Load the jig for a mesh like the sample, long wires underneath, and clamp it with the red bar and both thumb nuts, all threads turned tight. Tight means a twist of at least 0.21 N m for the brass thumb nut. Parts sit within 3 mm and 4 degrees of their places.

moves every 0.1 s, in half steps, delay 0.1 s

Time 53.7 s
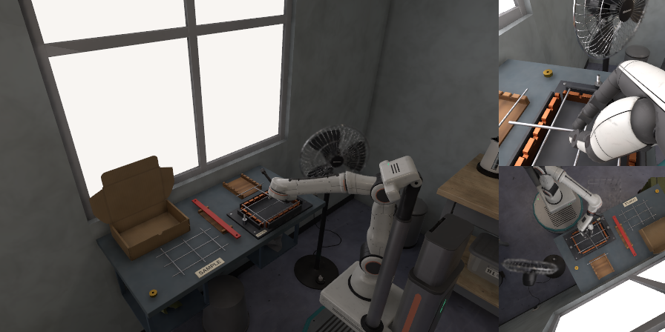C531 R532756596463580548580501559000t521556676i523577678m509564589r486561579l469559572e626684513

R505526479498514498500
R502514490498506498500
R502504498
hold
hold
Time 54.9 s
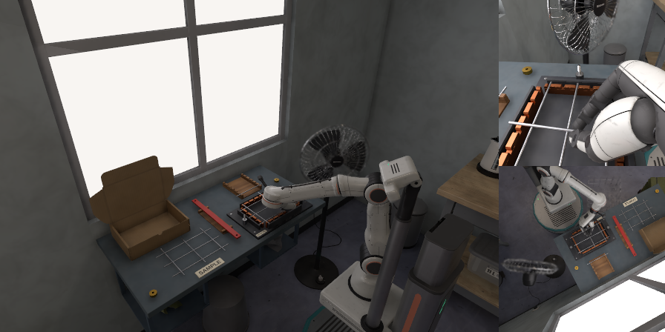C531 R533760592469580551586500552000t521556676i523577678m509564589r486561579l469559572e623684513

R501520506496494499500
R503522505
R502516500
R502508500
R502502500
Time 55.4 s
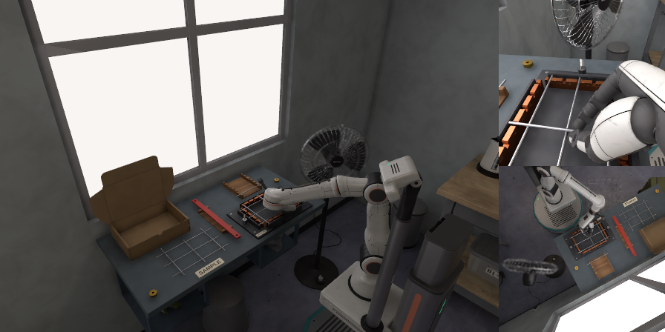C531 R533765593468581549584500554000t521556676i523577678m509564589r486561579l469559572e622684514

hold
hold
Rt501508498i501493498
Rt499500500i500499500
Rt500499500i500501500
Rt500498500i500501500
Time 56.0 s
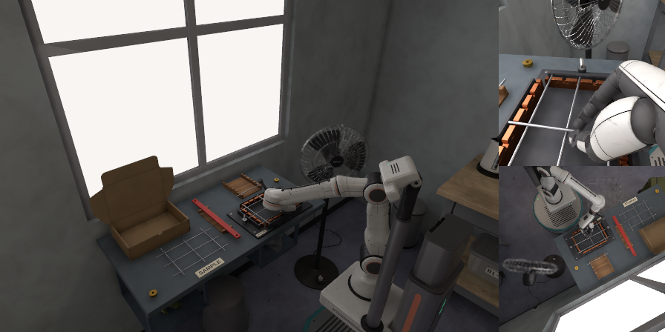C531 R533765593468581549584500554000t521555677i523578678m509564589r486561579l469559572e622684514

Rt501498499i500502499
hold
hold
Rt500499500m500500503r500499502l500499502
Rt500499501i500502501m500498509r500497509l500499505
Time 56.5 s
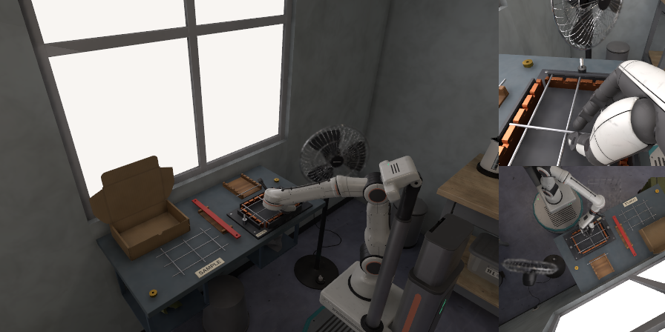C531 R533765593468581549584500554000t522553676i523579677m509564589r486561579l469559572e622684514

Rm500499506r500498506l501498505
Rm500498509r500496506l501497508
Rm500501505r500497505l501498506
R502486500500498500500m500501505l501499505
R502464502m500500503r500500503
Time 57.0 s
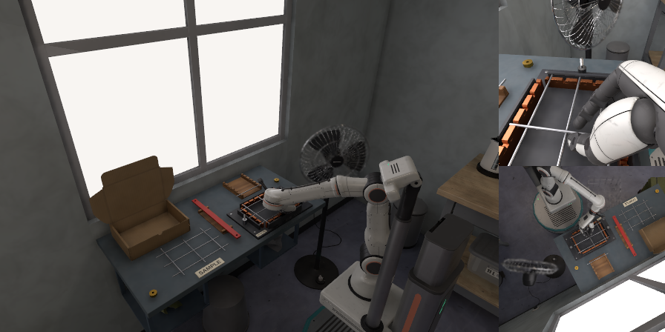C531 R533765593468581549584500554000t522552677i523581678m509563601r486556589l469556582e623684514

R505454513498490500500m500500503r500501502l501500502
R506460530498476502500r500501502
R507472543496468501500m500499502r500501502
R504478548496464501500
R499482551496464501500
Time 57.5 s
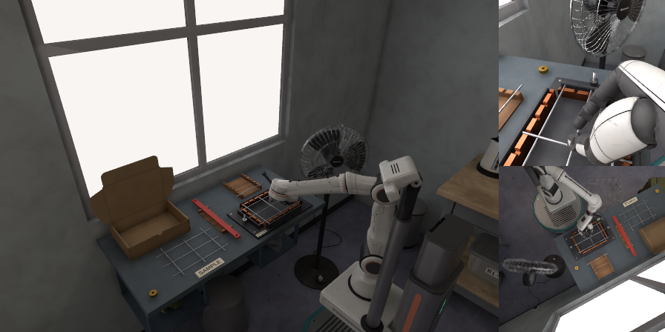C531 R533756599460582540572502569000t522552677i523581678m509562605r486557593l470556585e633684511

R497486551498464502500
R495490550498464500500
R491492549498464500500
R487490548498464500500
R485492550498464500500
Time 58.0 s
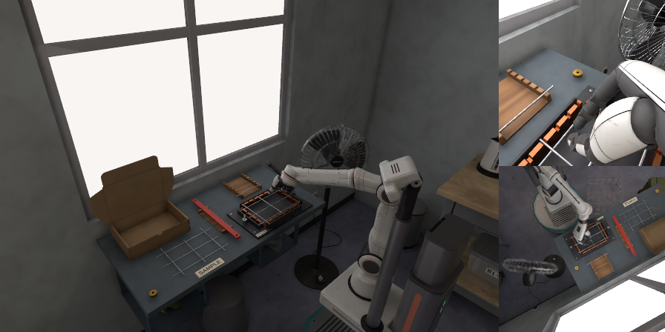C531 R529753612449584520544505589000t522552677i523581678m509562605r486557593l470556585e635683510

R481494549500464500500
R477494550500464498500
R475494548502466498500
R473496545502464500500
R472498545504464501500
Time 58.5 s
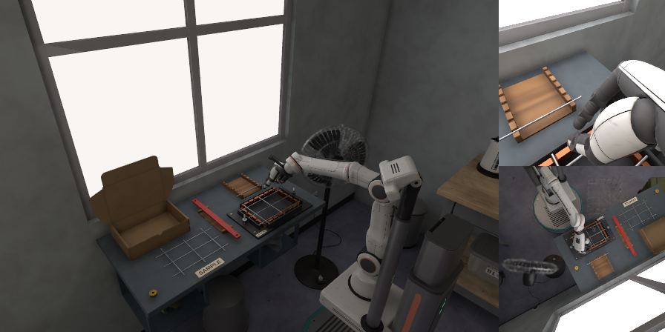C531 R523752624448585502512505599000t522552677i523581678m509562605r486557593l470556585e628684518

R472500543504464501500
R470504541503464503500
R471506539505464505500
R472508535507466506500
R475510531507466506500
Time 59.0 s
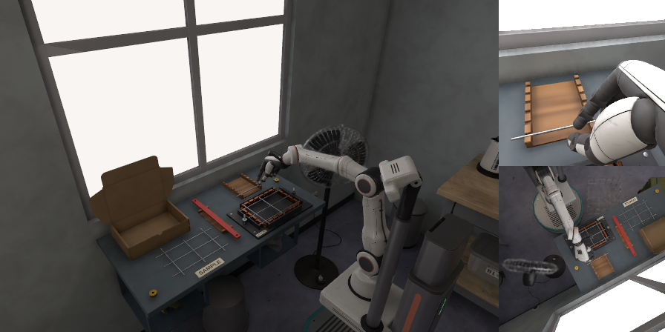C531 R514753635450585486477502597000t522552677i523581678m509562605r486557593l470556585e620687531

R475516527506466508500
R478524526504466509500
R483530523504470509500
R488536516504478509500
R494530507503486507500
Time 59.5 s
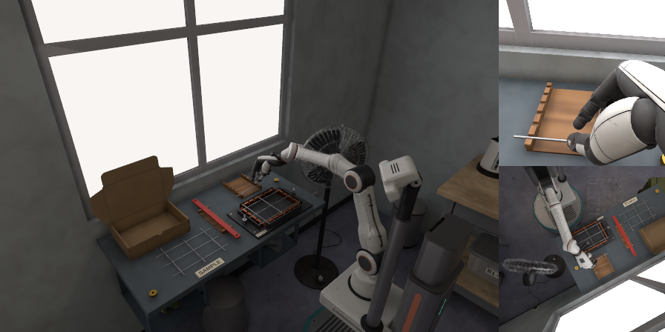C531 R508759641452584476449495586000t522552677i523581678m509562605r486557593l470556585e614693545

R498514502
hold
hold
hold
hold
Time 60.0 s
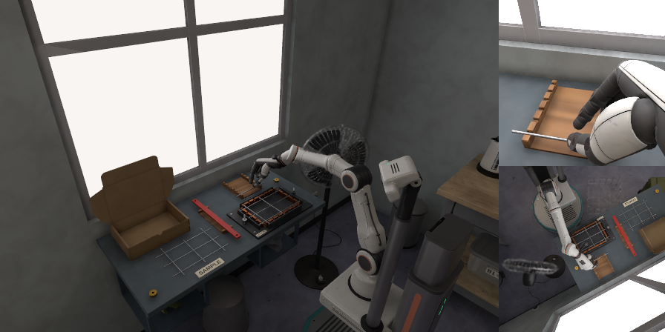C531 R508762642451583474445494584000t522552677i523581678m509562605r486557593l470556585e613694546

hold
R501498496
hold
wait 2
R502516498498500500500
R504534499
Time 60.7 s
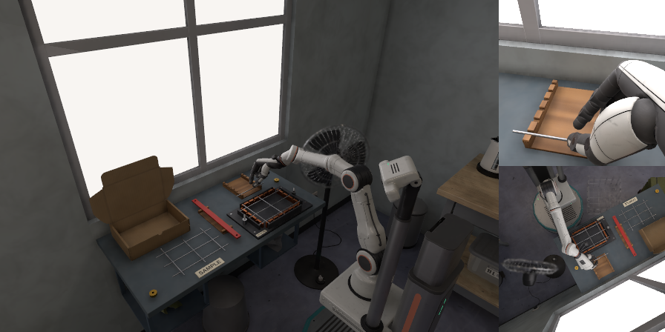C531 R508763641451583474446494584000t522552677i523581678m509562605r486557593l470556585e613694546

R504536499
R502524498
R502512498
hold
hold
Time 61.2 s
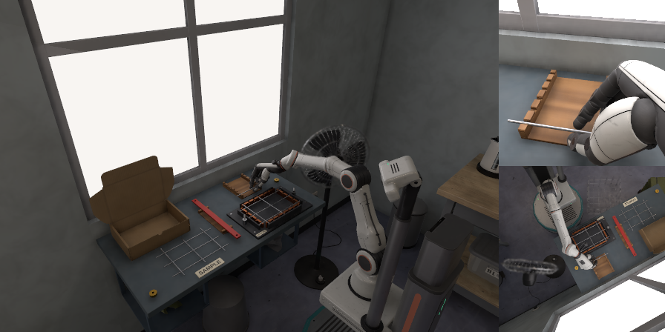C531 R508769641451583474446495584000t522552677i523581678m509562605r486557593l470556585e613695547

hold
Rt500503500i500497500
Rt500505500i500495500
Rt500505500i500495500
Rt500505500i501494500
Rt500505498i501494498m500500499l500500499
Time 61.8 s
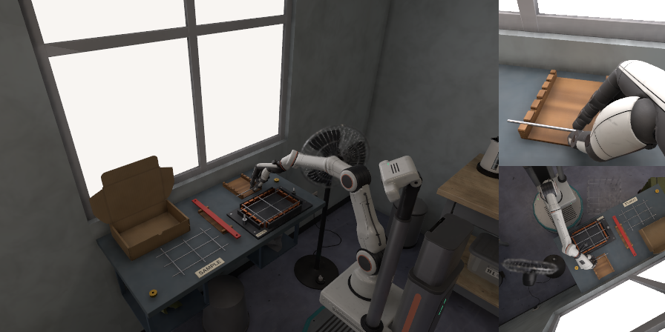C531 R508769641451583474446495584000t522555677i523578679m509562605r486557593l470556585e613695547

Rt501510496i502489495m500500496r500501496l500500496
Rt501515494i502485493m500499495r500500496l501500496
Rm500500495r500500496l501501496
R502494498m500500495r499500496l501501496
R502474498500504500500m500500495r499500496
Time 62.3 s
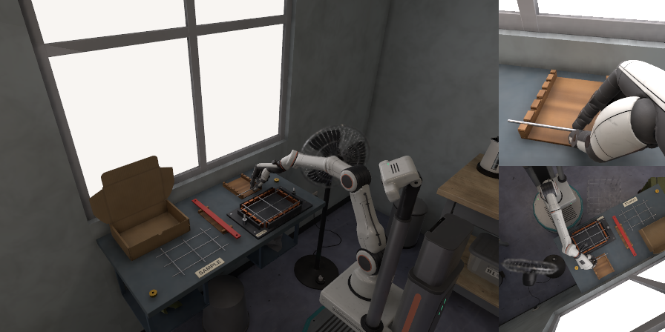C531 R508769641451583474446495584000t521556676i523577678m509561600r486557589l470556580e613695547

R505452497500508500500m500500496r500501496l500501497
R512438494503518497500m500500496r500501496l500501497
R518436492503528495500m500500496r500501496l500501497
R525438489503534495500
R531446490503536495500m500501496r500501497l500501497
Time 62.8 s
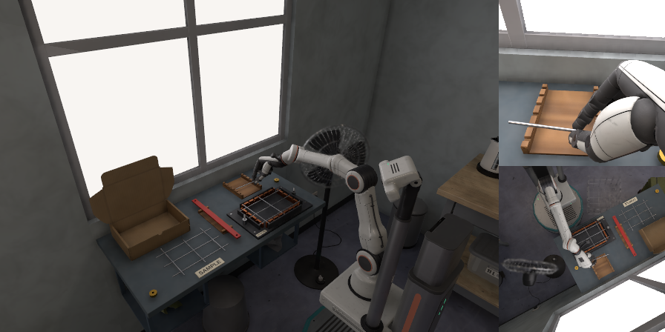C531 R511756641449584483460495592000t521556676i523577678m509562593r486558583l469558575e616691539

R535454489503534495500
R542458487503534495500
R547462484505536497500t502514495m500501499r499502499
R549466482507536497500
R550472478509536498500
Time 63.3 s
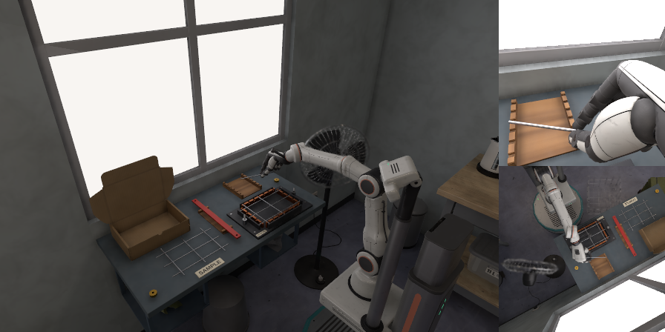C531 R523744638448586505496492600000t521556676i523577678m509564590r486560580l469559572e626685522

R552480477510534500500
R553488475512534501500
R551492473512534501500
R548498470515532499500
R544504467516532500500
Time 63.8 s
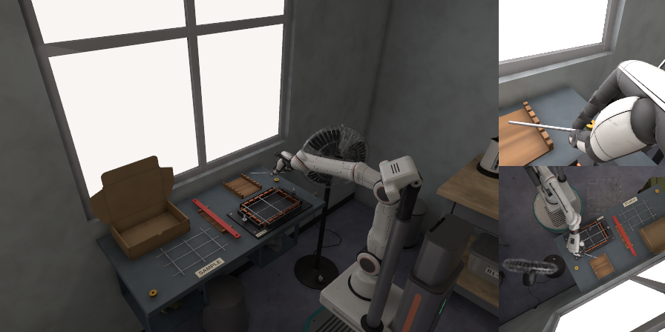C531 R537740632453582531527481594000t521556676i523577678m509564589r486560580l469559572e636683509

R540510466516532500500
R536514465517530498500
R533518462519530496500
R527522461519530496500
R521526460519532496500
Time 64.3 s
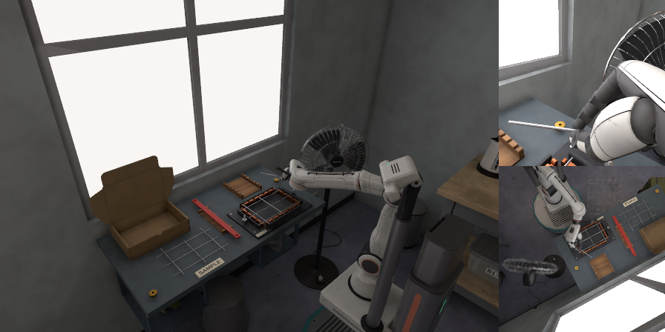C531 R547743624466575557552465578000t521556676i523577678m509564589r486560580l469559572e640684507

R517530461518532494500
R513536460516530491500
R509538459516530491500
R505544460516532491500
R500548461515530489500
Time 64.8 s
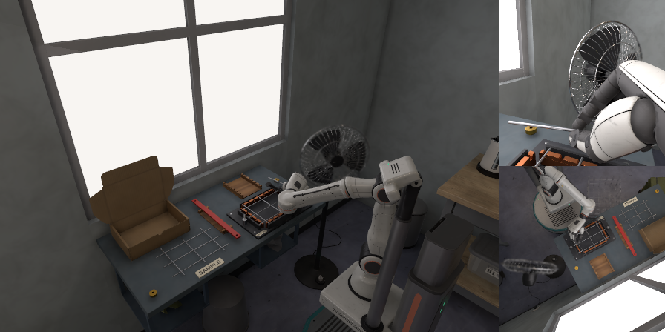C531 R552752613489564576569450552000t521556676i523577678m509564589r486560580l469559572e626684514

R499548469510524490500
R499544479506518493500
R500528490
R501510496500502498500
hold
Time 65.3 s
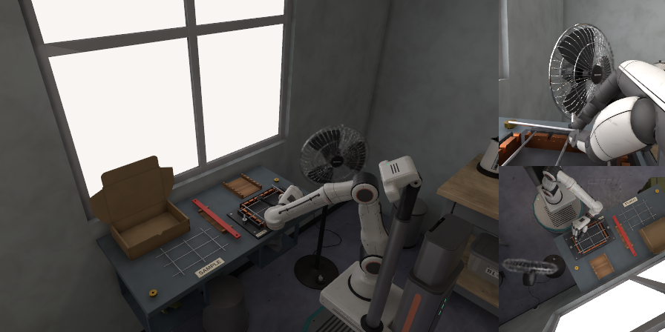C531 R552760609503560580572443540000t521556676i523577678m509564589r486560580l469559572e612687517

hold
R502500500
hold
R503500503
R503500503
hold
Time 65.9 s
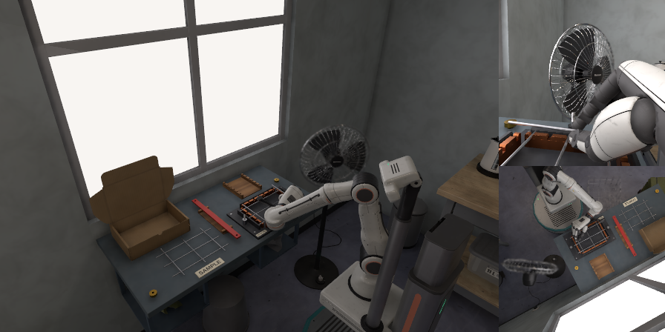C531 R552761609503560580572443540000t521556676i523577678m509564589r486560580l469559572e612687517

hold
R502512502497500497500
R502522502495500495500
R502524502
R504518501
